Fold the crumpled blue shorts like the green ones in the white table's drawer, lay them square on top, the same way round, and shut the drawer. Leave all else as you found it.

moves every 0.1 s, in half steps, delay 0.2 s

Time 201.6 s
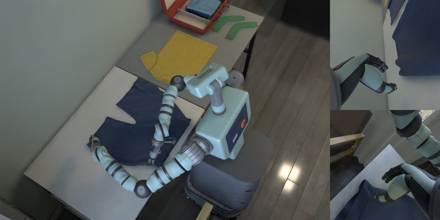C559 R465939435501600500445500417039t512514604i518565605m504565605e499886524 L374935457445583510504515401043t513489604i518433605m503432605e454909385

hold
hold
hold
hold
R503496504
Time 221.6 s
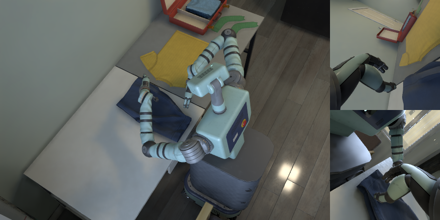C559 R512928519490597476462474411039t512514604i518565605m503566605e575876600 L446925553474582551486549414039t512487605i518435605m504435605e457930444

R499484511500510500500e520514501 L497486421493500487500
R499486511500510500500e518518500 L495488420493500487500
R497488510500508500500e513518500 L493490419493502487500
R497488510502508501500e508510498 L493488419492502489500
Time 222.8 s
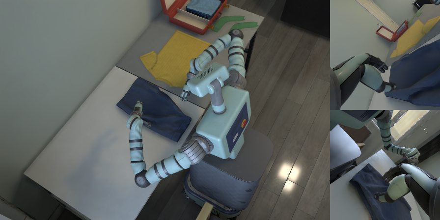C559 R509923527486597478446474420039t512514604i518566605m503566605e584878599 L441920501495592539496539408039t512487605i518435605m504435605e453920398

R495498504500506500500 L486500424495502493500
L487498439497502494500
R497496501502504501500 L492496455497500494500
L497498476
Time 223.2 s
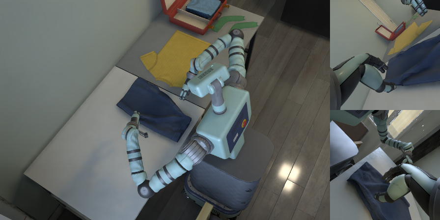C559 R508922528485597479443474422039t512514604i518566605m503566605e584877599 L439920486500593536496536407039t512487605i518435605m504435605e456917387

R503496499500500500500
hold
R502498501
L503496499
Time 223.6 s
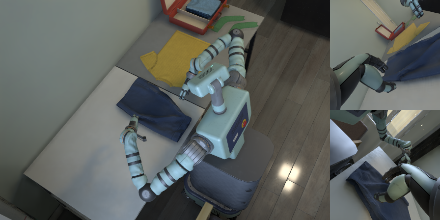C559 R508922528484597479442474422039t512514604i518566605m503566605e584877599 L438920482502594535497535406039t512487605i518435605m504435605e458915382

hold
B492500500
B478500500
B464500500
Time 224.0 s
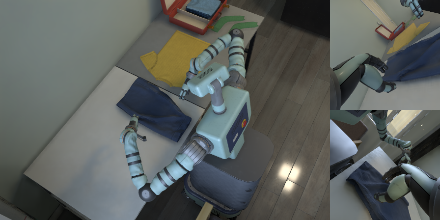C559 R508922528485597479442474422039t512514604i518566605m503566605e584877599 L439920482502594535497535406039t512487605i518435605m504435605e458915382

B453500499
B446500499
B443500500
B446500500
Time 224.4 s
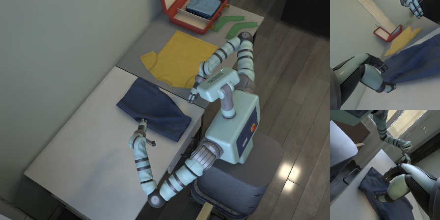C559 R526922517484597480442474422039t512514604i518566605m503566605e603876588 L457920471501594535497535406039t512487605i518435605m504435605e476914371

B453500499
B463500499
B476500500
hold
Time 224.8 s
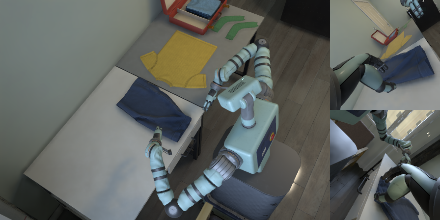C559 R544922506484597480442474423039t512514604i518566605m503566605e620877578 L475920460501594535497535406039t512487605i518435605m504435605e493915361

hold
hold
hold
hold
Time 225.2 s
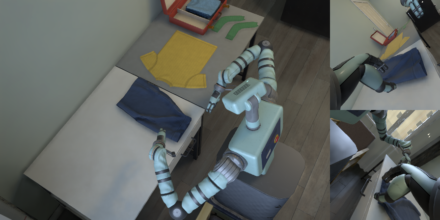C559 R545923506485597479442474423039t512514604i518566605m503566605e622877576 L475921460502594534497534406039t512487605i518435605m504435605e495915360

hold
hold
hold
hold
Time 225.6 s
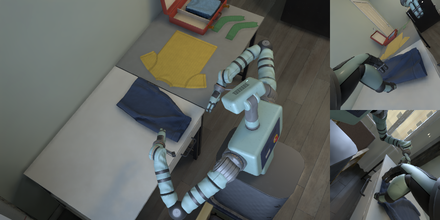C559 R546922505484597480442474422039t512514604i518566605m503566605e622877576 L476920459502594535497535406039t512487605i518435605m504435605e495915359

hold
R496502498500506500500t500496500i500503500m500503500e495512502 L508500502500496500500t500503500i500497500m500497500
R488506498501514498500t500495500i500504500m500504500e486532504 L512506507498490499500t500505500i500495500m500495500
R480512496501522498500e482578504 L514514512496486500500i500496500
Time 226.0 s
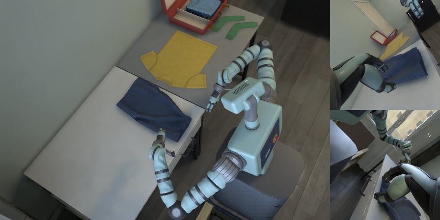C559 R545923505484597480441474424041t512513604i518566605m503566605e622878576 L476920460502594535498535406040t512487605i518434605m504434605e496915359

R472518497501528498500e476626498 L518518517496482500500
R468516501500534500500e471652482 L520516518496480500500
R468516501500536500500e466652466 L520518518496480498500
R468516501502536501500e461624459 L520516518496480498500
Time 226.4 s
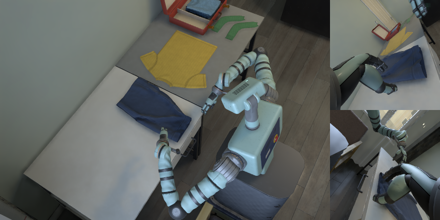C559 R539926505482597483426476437048t512509604i518569605m503569605e616902575 L480925463498595531511531406048t512491605i518430605m504430605e495916360

R467516498503534499500e461582463 L523518517496480500500
R468516496503532499500e461548475 L523518517497480501500
R468516496503532499500 L520518518498480499500
R468518496501532498500 L520520518496480498500
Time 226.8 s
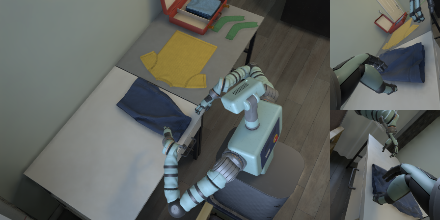C559 R531930505479597489412477458048t512509604i518569605m503569605e608921568 L484929467493596528526529408049t512491605i518430605m504430605e495919364

R467516498500532500500 L520518518494480499500
R470516497502534501500 L520518518496480500500
R470516497503534499500 L520518518496480498500
R468514496501532498500 L523516517496480498500
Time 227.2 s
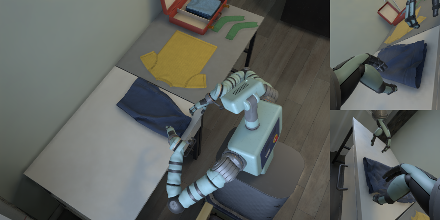C559 R523935505478597495404478481048t512509604i518569605m503569605e600926563 L487934471490597524540525412049t512491605i518430605m504430605e494925371

R468516496500532500500 L522518518496480500500
R470516497502532501500 L520518518496480500500
R470516497501530498500 L520516518496482498500
R476512498501526498500 L518512514496484498500
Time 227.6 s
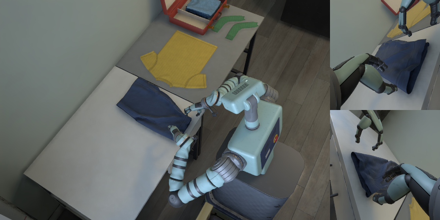C559 R516939505478598501403478506048t512509604i518569605m503569605e590932556 L492939475488597519554522419049t512491605i518430605m504430605e494930381

R483506498502518501500 L511508508497488501500
R492502498502510501500 L507504504
hold
hold
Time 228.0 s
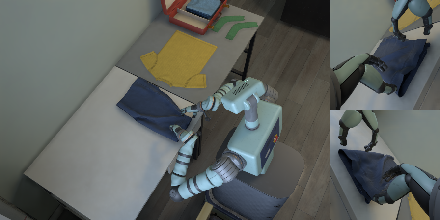C559 R511941505479598504404479519048t512509604i518569605m503569605e586935552 L494941477487598516561521423049t512491605i518430605m504430605e495934386

L502496501
hold
hold
R502496501
R501496503 L502498501
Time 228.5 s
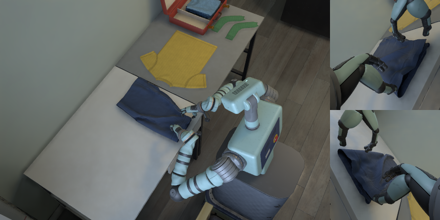C559 R511942505480598505404479520048t512509604i518569605m503569605e585935551 L494942477487598516561521423049t512491605i518430605m504430605e496934387

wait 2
R503498499
hold
R503500499t500495500i500505500m500505500 L503500499t501504500i500496500m500496500
R502506501 L503506499
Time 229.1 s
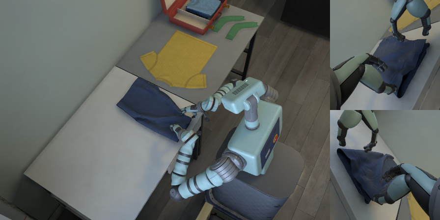C559 R511942505480598505404479520048t512509604i518569605m503569605e585935551 L494942478487598516561521423049t512491605i518430605m504430605e496934387

R502512501498500499500 L500512500499500497500
R501518498499500497500 L500518500
R501522498499500497500 L502522501498500499500t500501500i500499500
R500524500 L502522501
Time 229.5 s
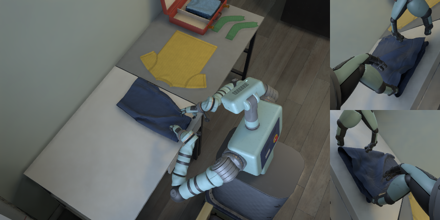C559 R511945506481598504404480520057t512504604i518574605m503574605e587936551 L494945478488598516561520423056t513495605i518427605m504426605e497935386

R500524500499500497500 L502522501498498499500
R500524500 L502522501
R501520498 L499520502498500499500
R503514499 L500516500
